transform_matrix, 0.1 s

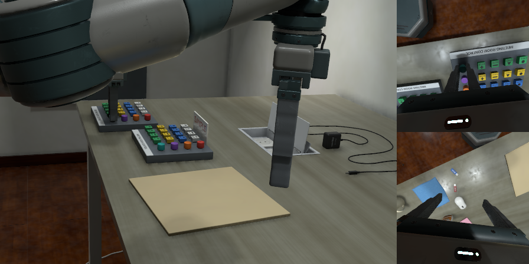R 673 -340 283, 0 0 -100, 29 96 0, 128. L 350 656 45, 0 0 -100, -23 97 0, 21. Base. Camera 491 -1001 534, 9 95 -31, 100 -7 5
right matrix: -0.958 0.286 -0.001 0.673 0.286 0.958 0.001 -0.340 0.001 0.001 -1.000 0.283; gripper: 0.128
left matrix: -0.972 -0.233 0.001 0.350 -0.233 0.972 0.004 0.656 -0.002 0.004 -1.000 0.045; gripper: 0.021
base: 0.000 0.000 0.000

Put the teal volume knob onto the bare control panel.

right matrix: -0.958 0.286 -0.001 0.673 0.286 0.958 0.002 -0.340 0.001 0.001 -1.000 0.283
left matrix: -0.973 -0.233 0.002 0.351 -0.233 0.972 0.004 0.655 -0.003 0.003 -1.000 0.045; gripper: 0.036
